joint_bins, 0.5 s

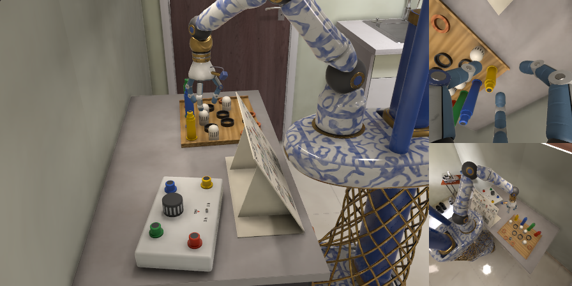R joints -18 36 -54 105 36 57 -70, 474 -170 995, 1 0 -100, 95 32 1, 64, tips 0 -40 146, 35 20 146, -34 20 146. Torso joints 577. Base. Camera 494 1039 1552, -4 -86 -51, -100 6 -3

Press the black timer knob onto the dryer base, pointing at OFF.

173 122 120 144 128 123 87 115 128 128 128 128 128 128 128 128 128 128 128 128 128
